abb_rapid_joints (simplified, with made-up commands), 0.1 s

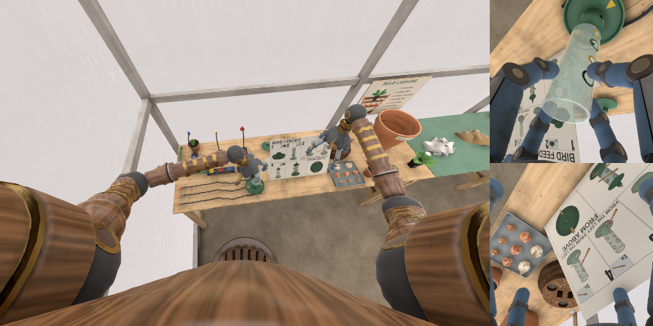R joints 64 46 -72 89 45 -102 8, 676 -455 283, 1 2 -100, 100 8 1, 195, tips 0 -110 179, 109 0 179, 0 109 179, -109 0 179. L joints 45 47 -107 109 41 -67 -4, 560 -49 214, 19 -37 -91, -23 88 -41, 62, tips 0 40 179, 36 1 184, 0 -42 180, -36 0 184. Torso joints 632. Base. Camera 106 0 1061, 52 2 -85, 3 -100 0
T_ROB_R: MoveAbsJ [63.7,46.1,-71.7,89.2,45.2,-101.6,8.1], v10, fine, tool0;
T_ROB_R: g_MoveTo 195.4;
T_ROB_R: Set_thumb [0.0,-109.6,178.9];
T_ROB_R: Set_index [109.4,0.0,179.0];
T_ROB_R: Set_middle [0.0,109.4,179.0];
T_ROB_R: Set_ring [-109.4,0.0,179.0];
T_ROB_L: MoveAbsJ [44.8,46.6,-106.6,108.6,41.1,-66.6,-4.0], v10, fine, tool0;
T_ROB_L: g_MoveTo 61.7;
T_ROB_L: Set_thumb [0.0,39.6,179.0];
T_ROB_L: Set_index [36.0,1.3,184.3];
T_ROB_L: Set_middle [-0.5,-41.7,179.6];
T_ROB_L: Set_ring [-35.8,0.2,184.1];
Set_torso [631.6];
Set_base [0.0,0.0,0.0];

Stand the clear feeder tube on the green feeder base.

T_ROB_R: MoveAbsJ [63.8,46.1,-71.7,89.3,45.2,-101.6,8.1], v10, fine, tool0;
T_ROB_L: MoveAbsJ [44.3,46.5,-106.4,108.2,41.1,-67.1,-3.7], v20, fine, tool0;
T_ROB_L: g_MoveTo 61.0;
T_ROB_L: Set_thumb [0.0,40.2,178.8];
T_ROB_L: Set_index [21.4,0.2,179.2];
T_ROB_L: Set_middle [-0.5,-41.7,179.8];
T_ROB_L: Set_ring [-21.3,-0.8,179.2];
